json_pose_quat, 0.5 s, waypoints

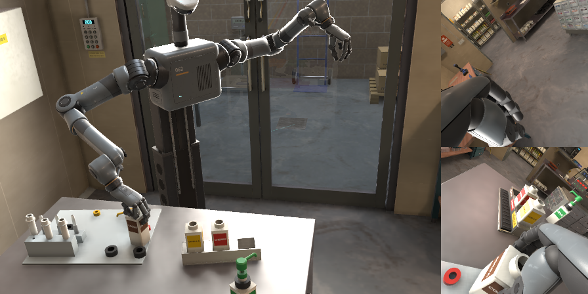R 378 -442 988, -1 1 -100, 87 49 0, 53, tips 17 9 124, 26 79 125, 6 78 125, -13 40 66. L 426 538 1379, 0 0 -100, -90 -44 0, 5, tips 17 -36 124, 24 -57 125, 6 -57 125, -13 -40 67. Base. Camera 1709 -929 1906, -76 49 -43, 57 82 -7
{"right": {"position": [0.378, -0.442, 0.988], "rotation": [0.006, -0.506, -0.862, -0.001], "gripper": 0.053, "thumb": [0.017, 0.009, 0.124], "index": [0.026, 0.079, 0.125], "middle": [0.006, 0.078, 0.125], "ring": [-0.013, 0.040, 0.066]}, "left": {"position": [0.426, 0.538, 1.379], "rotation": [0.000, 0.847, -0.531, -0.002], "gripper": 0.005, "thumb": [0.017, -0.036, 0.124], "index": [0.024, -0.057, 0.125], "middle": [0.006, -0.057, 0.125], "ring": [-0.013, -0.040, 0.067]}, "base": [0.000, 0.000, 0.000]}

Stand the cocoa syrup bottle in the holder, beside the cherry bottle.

{"right": {"position": [0.380, -0.441, 0.999], "rotation": [0.006, -0.502, -0.865, -0.001], "gripper": 0.036, "thumb": [0.018, 0.037, 0.120], "index": [0.025, 0.066, 0.123], "middle": [0.006, 0.065, 0.121], "ring": [-0.013, 0.040, 0.063]}, "left": {"position": [0.427, 0.538, 1.379], "rotation": [0.000, 0.848, -0.531, -0.003], "middle": [0.006, -0.058, 0.125], "ring": [-0.013, -0.041, 0.067]}}
